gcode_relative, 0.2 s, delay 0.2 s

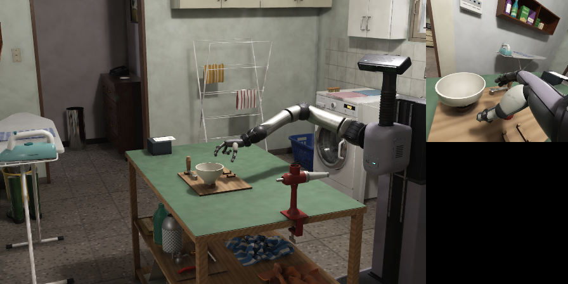R 677 -351 126, 64 27 -72, 60 -77 24, 72, tips 13 -3 105, 20 81 105, 5 82 105, -9 34 55. Base. Camera 1717 1601 784, -43 -86 -26, -89 45 -1

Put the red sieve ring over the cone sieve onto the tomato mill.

G91 G1 X0.8 Y-21.7 Z-13.1 A2.7 B2.9 C-7.4 S71.4
